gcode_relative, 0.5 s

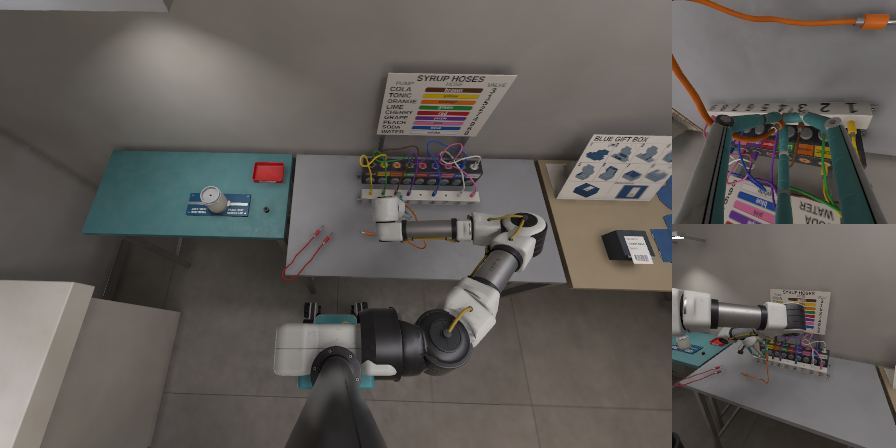R 523 -264 129, 41 -37 -84, 69 73 1, 8, tips 0 -11 198, 5 2 199, -13 7 200. Base. Head 0 68. Camera 32 -8 1169, 37 0 -93, 0 -100 0

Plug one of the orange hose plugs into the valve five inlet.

G91 G1 X51.8 Y-82.8 Z-9.3 A-6.1 B9.8 C8.0 S0.0
